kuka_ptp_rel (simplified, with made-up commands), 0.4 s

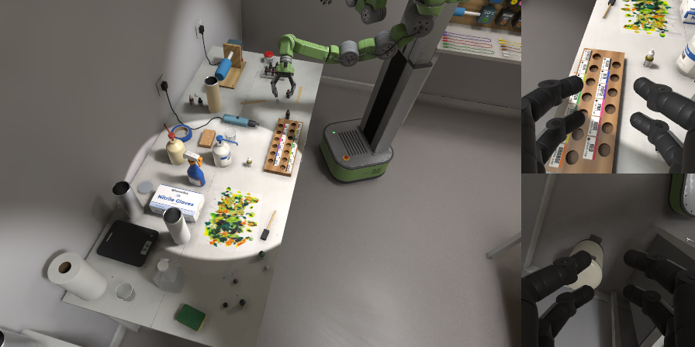R joints 78 -7 88 34 115 154 -53, 171 -635 240, 0 0 -100, 0 100 0, 28, tips 18 -22 146, 18 22 147, -18 22 147, -18 -22 147. L joints -18 39 19 46 -15 -120 -151, 693 210 257, 27 77 -57, 94 -33 0, 44, tips 18 30 146, 18 -30 146, -18 -30 146, -18 30 146. Torso joints 729. Base. Camera 1079 1384 1328, -13 -56 -82, -98 22 1

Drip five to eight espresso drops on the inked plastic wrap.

R: PTP_REL {A1 -0.02, A2 -0.13, A3 0.13, A4 0.03, A5 -0.04, A6 0.04, A7 -0.02}
R: GRIP(28.2)
L: PTP_REL {A1 0.04, A2 -0.03, A3 0.01, A4 0.03, A5 0.01, A6 0.04, A7 -0.05}
L: GRIP(43.3)
SET_base({forward -29.0, left -69.9, turn_left 1.51})
